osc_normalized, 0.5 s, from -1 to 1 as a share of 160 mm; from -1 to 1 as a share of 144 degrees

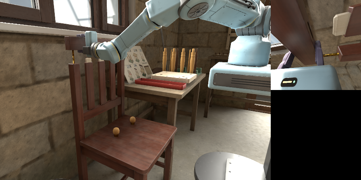R 714 347 878, 100 2 1, 1 0 -100, 55. Camera 115 872 892, 49 -83 -25, -86 -51 1

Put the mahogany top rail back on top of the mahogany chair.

[-0.002, 0.001, -0.087, 0.004, 0.000, 0.001, -0.26]
